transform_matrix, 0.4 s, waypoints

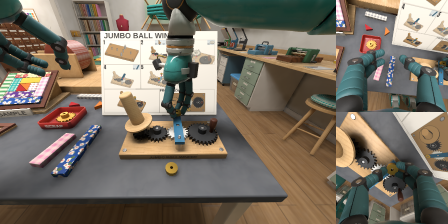R 493 -26 71, 0 -1 -100, 79 -62 0, 16, tips 0 -18 145, 12 17 146, -12 14 147. L 462 244 201, 58 1 -81, 11 -99 7, 31, tips 0 25 146, 12 -24 147, -12 -23 146. Base. Head 0 32. Camera 198 0 251, 85 0 -53, 0 -100 0
right matrix: 0.615 0.788 0.001 0.493 0.788 -0.615 -0.005 -0.026 -0.003 0.004 -1.000 0.071; gripper: 0.016; thumb: 0.000 -0.018 0.145; index: 0.012 0.017 0.146; middle: -0.012 0.014 0.147
left matrix: 0.807 0.105 0.581 0.462 0.124 -0.992 0.008 0.244 0.577 0.066 -0.814 0.201; gripper: 0.031; thumb: 0.000 0.025 0.146; index: 0.012 -0.024 0.147; middle: -0.012 -0.023 0.146
base: 0.000 0.000 0.000
head: 0.002 0.562

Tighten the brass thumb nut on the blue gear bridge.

right matrix: 0.532 0.847 0.002 0.489 0.847 -0.532 -0.002 -0.024 -0.001 0.003 -1.000 0.089; gripper: 0.026; thumb: 0.000 -0.023 0.145; index: 0.012 0.022 0.146; middle: -0.012 0.021 0.147
left matrix: 0.807 0.105 0.581 0.462 0.124 -0.992 0.007 0.244 0.578 0.066 -0.814 0.201; gripper: 0.032; index: 0.012 -0.023 0.147
